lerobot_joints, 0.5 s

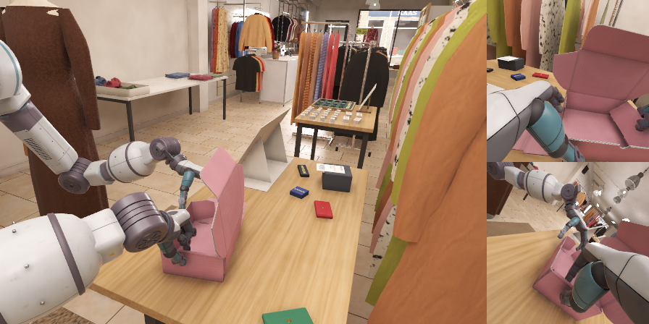R joints 76 47 -54 98 91 -53 -53, 748 -123 70, 23 17 -96, 13 97 21, 9, tips 22 37 152, 24 78 154, 9 54 89. L joints 43 20 -11 109 40 -61 39, 762 109 71, 15 -68 -72, -99 -13 -9, 111, tips 21 7 153, 24 -136 148, 8 -113 156. Torso joints 418. Base. Camera 885 -743 581, 0 92 -38, 100 1 4
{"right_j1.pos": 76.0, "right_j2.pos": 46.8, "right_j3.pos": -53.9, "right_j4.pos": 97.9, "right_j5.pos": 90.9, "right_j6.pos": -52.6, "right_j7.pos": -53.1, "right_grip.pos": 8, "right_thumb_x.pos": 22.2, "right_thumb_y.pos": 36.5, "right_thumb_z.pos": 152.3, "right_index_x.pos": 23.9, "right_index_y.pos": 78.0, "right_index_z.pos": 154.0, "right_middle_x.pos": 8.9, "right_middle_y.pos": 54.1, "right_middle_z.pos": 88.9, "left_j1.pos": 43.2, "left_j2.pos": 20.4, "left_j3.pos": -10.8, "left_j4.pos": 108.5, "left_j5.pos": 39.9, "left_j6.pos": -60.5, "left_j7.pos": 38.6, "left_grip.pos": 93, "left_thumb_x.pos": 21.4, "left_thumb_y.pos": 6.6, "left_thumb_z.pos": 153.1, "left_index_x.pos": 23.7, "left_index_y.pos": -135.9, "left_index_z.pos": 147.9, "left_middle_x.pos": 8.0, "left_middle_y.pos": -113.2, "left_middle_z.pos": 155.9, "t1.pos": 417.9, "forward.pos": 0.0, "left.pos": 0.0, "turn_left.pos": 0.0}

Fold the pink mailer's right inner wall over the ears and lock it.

{"right_j1.pos": 75.6, "right_j2.pos": 46.8, "right_j3.pos": -53.5, "right_j4.pos": 97.8, "right_j5.pos": 91.6, "right_j6.pos": -52.4, "right_j7.pos": -53.6, "right_grip.pos": 0, "right_thumb_x.pos": 22.2, "right_thumb_y.pos": 46.7, "right_thumb_z.pos": 149.8, "right_index_x.pos": 25.0, "right_index_y.pos": 67.2, "right_index_z.pos": 151.8, "right_middle_x.pos": 8.9, "right_middle_y.pos": 54.1, "right_middle_z.pos": 87.3, "left_j1.pos": 43.3, "left_j2.pos": 20.4, "left_j3.pos": -10.7, "left_j4.pos": 108.5, "left_j5.pos": 39.9, "left_j6.pos": -60.7, "left_j7.pos": 38.7, "left_grip.pos": 91, "left_thumb_x.pos": 21.3, "left_thumb_y.pos": 6.2, "left_thumb_z.pos": 152.4, "left_index_x.pos": 30.3, "left_index_y.pos": -120.5, "left_index_z.pos": 155.1, "left_middle_x.pos": 6.0, "left_middle_y.pos": -122.8, "left_middle_z.pos": 154.5, "t1.pos": 417.9, "forward.pos": 0.0, "left.pos": 0.0, "turn_left.pos": 0.0}
